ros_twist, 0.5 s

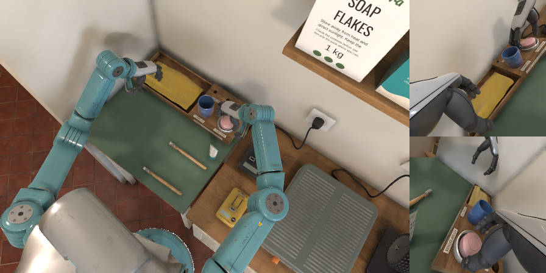R 652 -137 82, -2 3 -100, 50 86 1, 67, tips 15 6 125, 21 87 125, 4 88 126. L 651 174 163, -1 1 -100, -90 43 1, 62, tips 15 -8 124, 21 -85 125, 4 -86 125. Base. Camera 154 -203 1106, 37 11 -92, 35 -93 3

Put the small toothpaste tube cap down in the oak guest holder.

right_twist: {linear: {x: -0.050, y: 0.001, z: 0.093}, angular: {x: 0.31, y: 0.10, z: -0.74}}
right_gripper: {position: 0.066}
right_thumb: {thumb_x: 0.000, thumb_y: 0.000, thumb_z: 0.000}
right_index: {index_x: 0.000, index_y: 0.000, index_z: 0.000}
right_middle: {middle_x: 0.000, middle_y: -0.002, middle_z: 0.000}
left_twist: {linear: {x: 0.000, y: 0.000, z: 0.000}, angular: {x: 0.00, y: 0.00, z: 0.00}}
left_gripper: {position: 0.062}
left_thumb: {thumb_x: 0.000, thumb_y: 0.000, thumb_z: 0.000}
left_index: {index_x: 0.000, index_y: 0.000, index_z: 0.000}
left_middle: {middle_x: 0.000, middle_y: 0.000, middle_z: 0.000}
cmd_vel: {linear: {x: 0.000, y: 0.000}, angular: {z: 0.000}}
